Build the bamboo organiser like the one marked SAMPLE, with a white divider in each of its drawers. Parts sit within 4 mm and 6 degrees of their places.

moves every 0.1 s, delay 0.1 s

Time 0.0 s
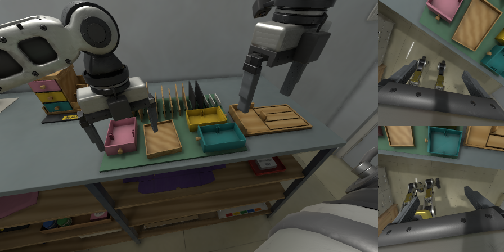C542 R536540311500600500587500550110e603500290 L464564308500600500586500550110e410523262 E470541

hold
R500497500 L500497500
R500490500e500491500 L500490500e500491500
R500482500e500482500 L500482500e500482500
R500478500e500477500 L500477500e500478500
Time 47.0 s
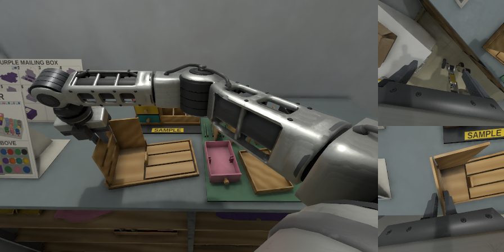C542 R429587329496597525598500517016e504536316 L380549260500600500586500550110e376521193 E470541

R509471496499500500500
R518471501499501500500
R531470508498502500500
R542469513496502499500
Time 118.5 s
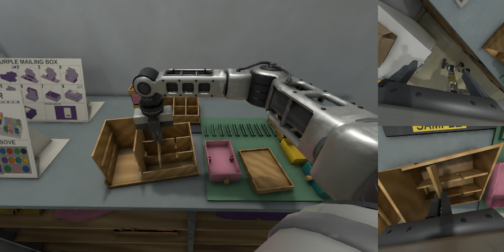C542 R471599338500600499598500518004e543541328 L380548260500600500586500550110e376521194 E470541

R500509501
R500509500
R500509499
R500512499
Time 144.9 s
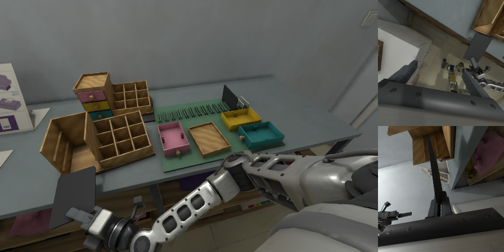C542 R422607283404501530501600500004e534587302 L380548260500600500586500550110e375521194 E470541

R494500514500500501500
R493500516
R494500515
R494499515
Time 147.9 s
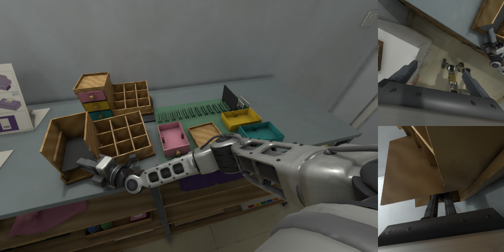C542 R408608322404500530500600500015e524577309 L380548260500600500586500550110e376521194 E470541

R534495495501500499500e534496511
R539490500501500497500e540491513
R545486508502501495500e546484515
R552485514503501493500e551476515
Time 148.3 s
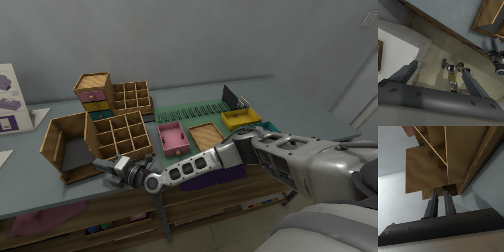C542 R425605321405503530503600501015e539575314 L380548260500600500586500550110e376522194 E470541

R555486520504501492503e553471513
R555489525504500491500e552468508
R554492529504500490500e550468502
R553494532505501490500e546469497
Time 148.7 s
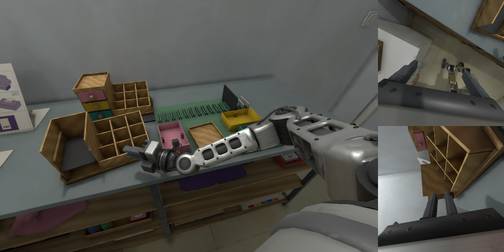C542 R452599332406515532518598507018e568559320 L380548260500600500586500550110e375521194 E470541

R552496535505501489500
R551498537505501488500
R550500538505502488500
R550501538506502487500
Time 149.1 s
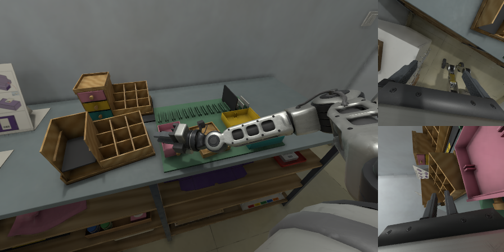C542 R474598348411529536535592514018e585548315 L380548260500600500586500550110e375521194 E470541

R550501539506502486500
R551502540506502485500
R552502539506502484500
R552503538506502483500e516491487
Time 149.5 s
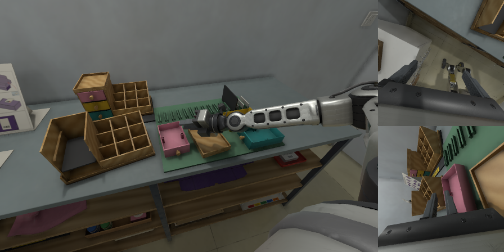C542 R494599363419542541553582520018e593542311 L380548260500600500586500550110e375521194 E470541

R553503537506502482500e512494489
R555503537506502481500e509493492
R556501536507502479500e507491494
R557501534508503477500e505492496
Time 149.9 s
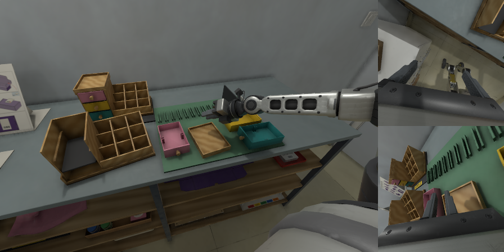C542 R520600381437561548577558527018e599538305 L380548260500600500586500550110e375522194 E470541

R558501533509504475500
R560501533509504472500
R556502533508503473500
R547504531507503476500
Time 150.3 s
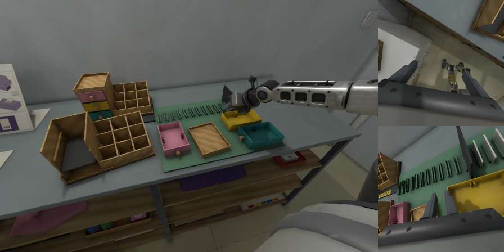C542 R546600396467573560594520528018e600536305 L380548260500600500586500550110e375522194 E470541

R535506526505502482500
R524505519503501489500
R513504511501501494500
hold
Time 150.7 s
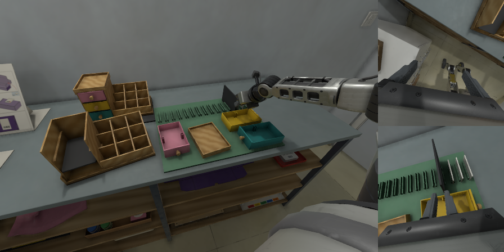C542 R557602404482575564596501526018e597537307 L380548260500600500586500550110e375522194 E470541

R500500501
hold
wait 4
R498505507501499500500
R496510514
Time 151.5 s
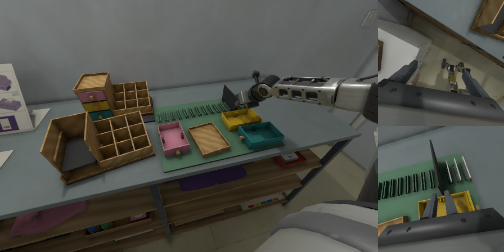C542 R558602405483575564597500526018e596538309 L380548260500600500586500550110e375522194 E470541

R495515516e483506515
R496516516
R496514514
R497513511
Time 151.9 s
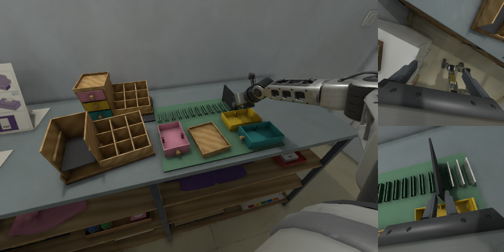C542 R556608412482574565596500527018e588541314 L380547260500600500586500550110e376521194 E470541

R499507506
hold
hold
hold
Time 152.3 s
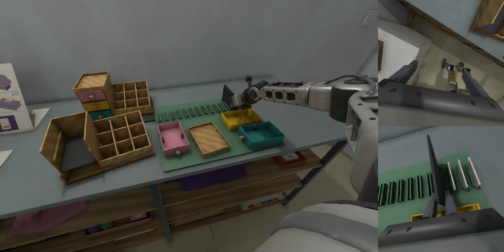C542 R555611414482574565596500527018e586542316 L380547260500600500586500550110e375521194 E470541

hold
R500500500500500500481
hold
hold
hold
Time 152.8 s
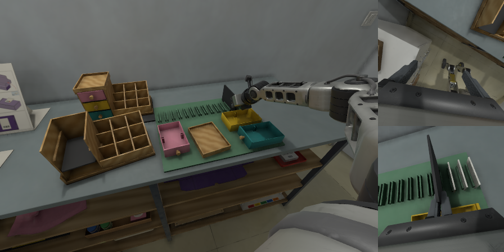C542 R555611414482574565596500527004e586542316 L380547260500600500586500550110e375521194 E470541

R500496500
R500488500
R500478501
R500471500
R500471500
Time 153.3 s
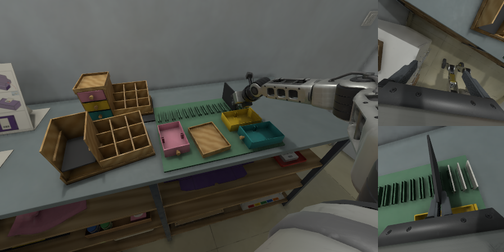C542 R555604414482574565596500527004e589539314 L380547260500600500586500550110e375521194 E470541

R500478500
R500487500
R499494501
hold
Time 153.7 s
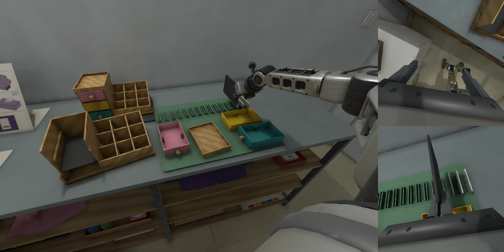C542 R555596414482574565596500527004e590537314 L380547260500600500586500550110e375521194 E470541

R500500500
hold
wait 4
R501500500
hold
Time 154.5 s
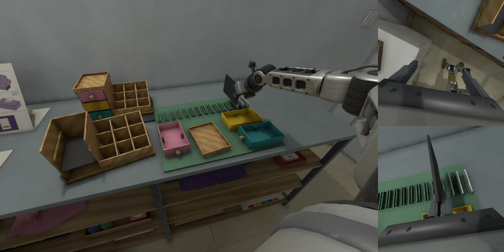C542 R555596414482574565596500527004e590537314 L380547260500600500586500550110e375521194 E470541

hold
hold
R489495497500500503500
R477489493498499507500
R465482485497498512500
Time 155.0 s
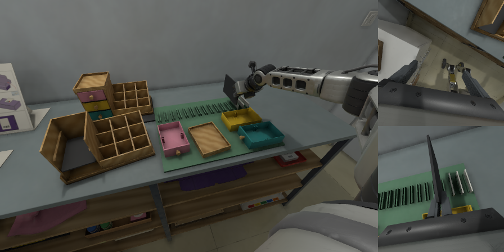C542 R552595413480574564596503527004e590537313 L380547260500600500586500550110e375521194 E470541

R457477478496498516500
R451475471494498520500e508491495
R448474467493497523500e509494492
R447476464492497525500e509499492
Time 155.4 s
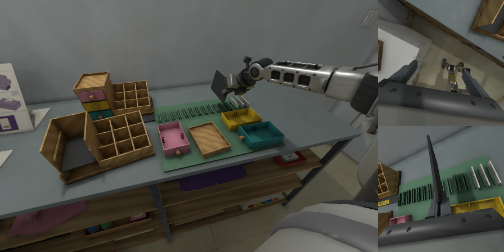C542 R533585403459571558591530528004e594534311 L380548260500600500586500550110e375521194 E470541

R447480462491497526500e507500494
R446482461491497527500e505501495
R447485459491496527500e504503496
R449488457491496527500
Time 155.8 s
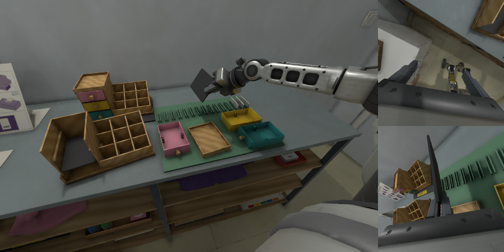C542 R509576386431556547571566525004e597535308 L380548260500600500586500550110e375521194 E470541

R451491455491497525500
R454494452491497523500
R457495450491497522500
R460496449492498520500
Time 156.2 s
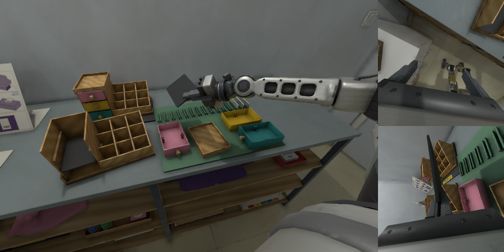C542 R489573365413533537541590516004e596539308 L380548260500600500586500550110e375521194 E470541

R463497447493498518500
R464498445494498516500
R467500445494498513500
R468501445495498512500
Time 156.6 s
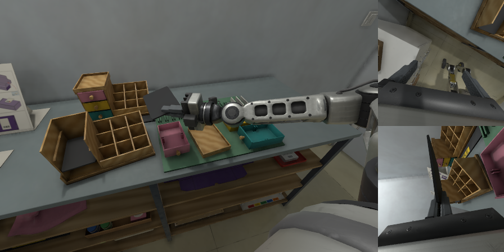C542 R473572342406513532516599507004e591544312 L380548260500600500586500550110e375521194 E470541

R469502445496498511500
R470504445497499508500
R470505445498499505500
R469508446499499503500
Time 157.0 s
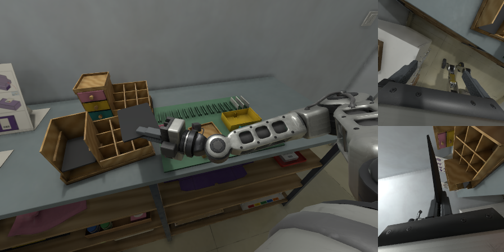C542 R460573317405502530502600501004e578555317 L380547260500600500586500550110e375521194 E470541

R468510448
R466513450500500500500
R464516452
R461519457
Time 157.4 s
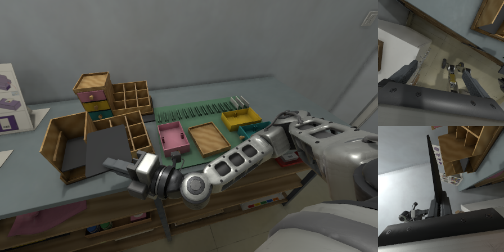C542 R445578294404500529500600500004e555571316 L380547260500600500586500550110e375521194 E470541

R461521462e448529481
R465520472e458520482
R472518483e470513485
R479516496
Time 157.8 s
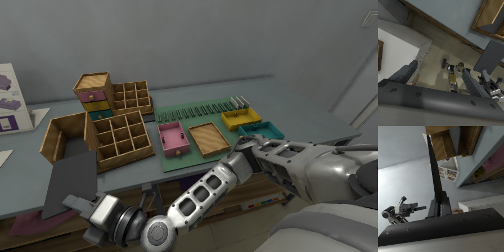C542 R431586280404500529500600500004e539580310 L380548260500600500586500550110e376521194 E470541

R485514506
R490511511
R494509512
R497504508
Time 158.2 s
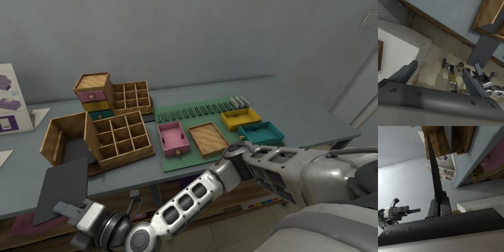C542 R423593281404500529500600500004e534582307 L380548260500600500586500550110e376521194 E470541

R499501503
hold
hold
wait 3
R497500506
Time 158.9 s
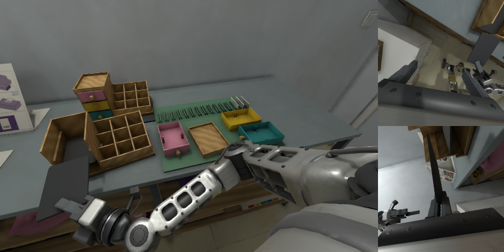C542 R423594283404500529500600500004e534582307 L380548260500600500586500550110e375521194 E470541

R494500513
R493500515
R493500515
R493500515e497494505
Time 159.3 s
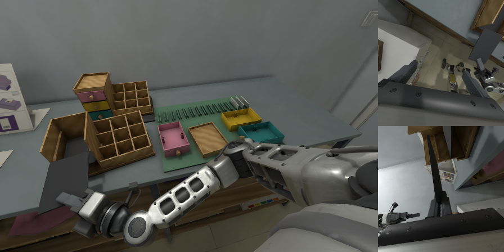C542 R420594288404500529500600500004e534581308 L380548260500600500586500550110e375521194 E470541

R493500516500501500500e496493505
R491500520
R488500525
R487500528
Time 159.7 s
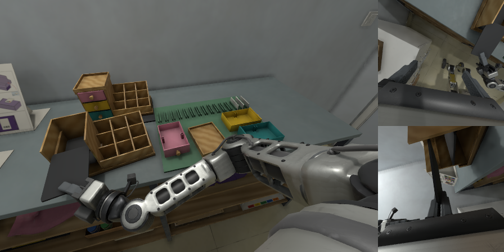C542 R416594297405500530500600500004e532577311 L380548260500600500586500550110e375521194 E470541

R487500529
R488501528
R488500528e493492504
R488500528e491492504
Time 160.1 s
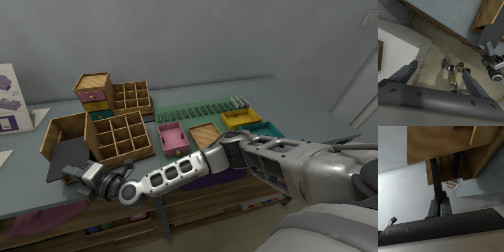C542 R410594309405500530500600500004e529575312 L380548260500600500586500550110e375521194 E470541

R488500527e491494502
R491501521
R494501514
R495502510
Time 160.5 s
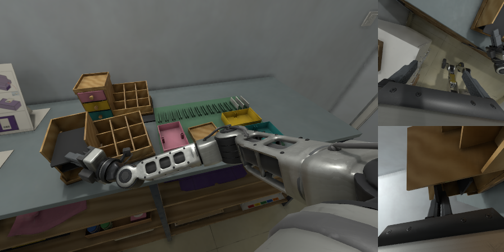C542 R406595319405500530500600500004e527573313 L380548260500600500586500550110e376521194 E470541

R496501509
R498501506
hold
hold
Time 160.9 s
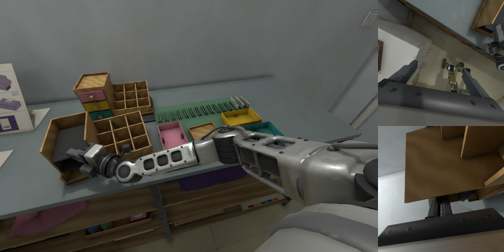C542 R404595323405500530500600500004e525573312 L380548260500600500586500550110e376522194 E470541

hold
hold
R500500500500500500511
hold
hold
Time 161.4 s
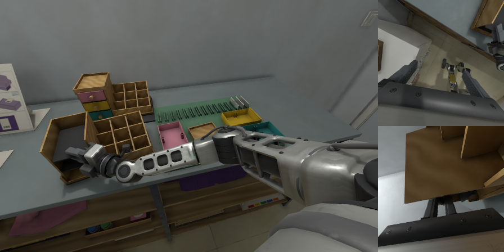C542 R404595323405500530500600500015e525573312 L380548260500600500586500550110e375522194 E470541

hold
R505500498
R514499495
R522500494
R525500493
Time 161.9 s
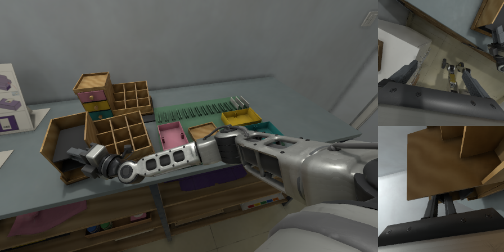C542 R408595321405500530500600500015e530573314 L380548260500600500586500550110e376522194 E470541

R520495493
R512488495e512492508
R509484496e508489509
R510485495
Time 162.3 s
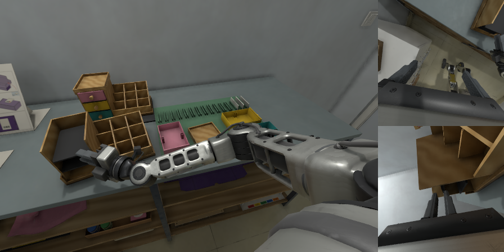C542 R416591319405500530500600500015e537571317 L380548260500600500586500550110e375521194 E470541

R516489492
R525494488
R527498487
R521500489
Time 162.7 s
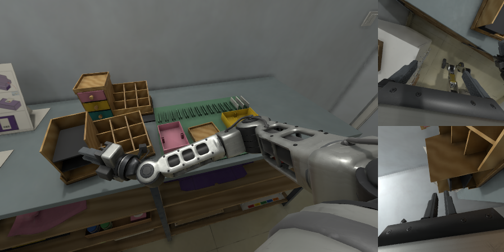C542 R425587315405501530501600500015e545569318 L380548260500600500586500550110e375521194 E470541

R512500493
R505500497
hold
hold
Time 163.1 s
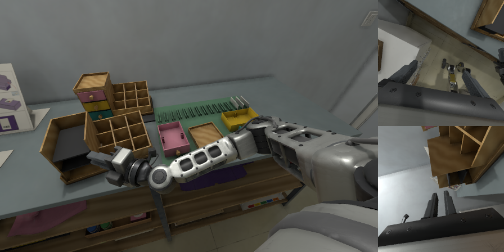C542 R430587312405500530500600500015e548570318 L380548260500600500586500550110e375521194 E470541

hold
B500500498
B500500493
B500500485
B500500477
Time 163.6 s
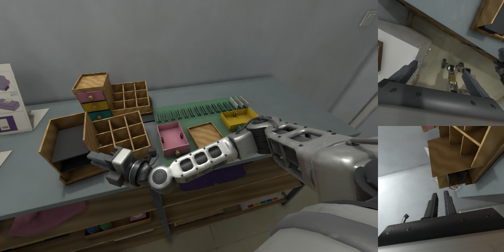C542 R430587312405500530500600500015e549570318 L380548260500600500586500550110e375521195 E470541

B500500469
L500500501 B500500462
B500500455
R501500501 L501500501 B500500448
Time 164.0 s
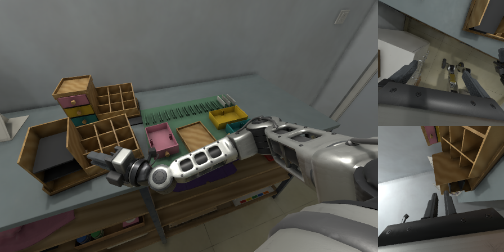C542 R430587312405500530500600500015e550570317 L380548260500600500586500550110e375521196 E470541

B500500442
B500500437
B500500433
B500500428
